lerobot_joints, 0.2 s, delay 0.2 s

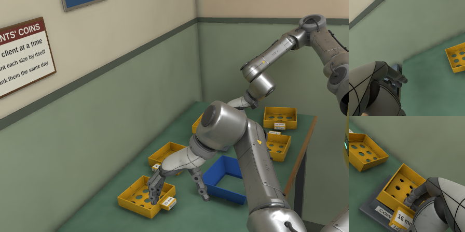R joints 41 103 -51 133 -131 63 -99, 460 -428 79, 4 -8 -100, 93 -35 7, 32, tips 14 26 134, 26 74 135, 8 75 135, -11 47 60. L joints 65 67 -45 135 63 -94 76, 581 215 240, 0 0 -100, -100 0 0, 104, tips 9 10 133, 25 -112 135, 6 -113 135, -11 -113 131. Torso joints 638. Base. Camera 438 927 807, 17 -88 -44, -98 -14 -10
{"right_j1.pos": 41.1, "right_j2.pos": 102.8, "right_j3.pos": -51.3, "right_j4.pos": 132.9, "right_j5.pos": -130.8, "right_j6.pos": 63.3, "right_j7.pos": -99.0, "right_grip.pos": 31, "right_thumb_x.pos": 14.5, "right_thumb_y.pos": 25.6, "right_thumb_z.pos": 133.9, "right_index_x.pos": 26.2, "right_index_y.pos": 74.0, "right_index_z.pos": 135.3, "right_middle_x.pos": 8.1, "right_middle_y.pos": 74.5, "right_middle_z.pos": 135.1, "right_ring_x.pos": -10.9, "right_ring_y.pos": 46.9, "right_ring_z.pos": 60.4, "left_j1.pos": 65.4, "left_j2.pos": 67.4, "left_j3.pos": -45.4, "left_j4.pos": 134.6, "left_j5.pos": 62.9, "left_j6.pos": -94.0, "left_j7.pos": 75.8, "left_grip.pos": 100, "left_thumb_x.pos": 8.8, "left_thumb_y.pos": 9.9, "left_thumb_z.pos": 133.1, "left_index_x.pos": 24.9, "left_index_y.pos": -112.5, "left_index_z.pos": 134.8, "left_middle_x.pos": 6.5, "left_middle_y.pos": -112.6, "left_middle_z.pos": 135.3, "left_ring_x.pos": -11.4, "left_ring_y.pos": -113.3, "left_ring_z.pos": 131.3, "t1.pos": 637.6, "forward.pos": 0.0, "left.pos": 0.0, "turn_left.pos": 0.0}

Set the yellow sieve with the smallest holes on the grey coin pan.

{"right_j1.pos": 40.9, "right_j2.pos": 102.7, "right_j3.pos": -51.2, "right_j4.pos": 133.3, "right_j5.pos": -130.7, "right_j6.pos": 63.2, "right_j7.pos": -98.3, "right_grip.pos": 17, "right_thumb_x.pos": 18.6, "right_thumb_y.pos": 66.4, "right_thumb_z.pos": 117.5, "right_index_x.pos": 23.1, "right_index_y.pos": 51.8, "right_index_z.pos": 127.7, "right_middle_x.pos": 6.2, "right_middle_y.pos": 52.9, "right_middle_z.pos": 126.1, "right_ring_x.pos": -10.9, "right_ring_y.pos": 47.0, "right_ring_z.pos": 60.4, "left_j1.pos": 65.4, "left_j2.pos": 67.5, "left_j3.pos": -45.4, "left_j4.pos": 134.7, "left_j5.pos": 62.9, "left_j6.pos": -94.0, "left_j7.pos": 75.8, "left_grip.pos": 100, "left_thumb_x.pos": 8.8, "left_thumb_y.pos": 9.9, "left_thumb_z.pos": 133.1, "left_index_x.pos": 24.9, "left_index_y.pos": -112.5, "left_index_z.pos": 134.8, "left_middle_x.pos": 6.5, "left_middle_y.pos": -112.6, "left_middle_z.pos": 135.3, "left_ring_x.pos": -11.4, "left_ring_y.pos": -113.3, "left_ring_z.pos": 131.3, "t1.pos": 637.6, "forward.pos": 0.1, "left.pos": 0.0, "turn_left.pos": 0.0}
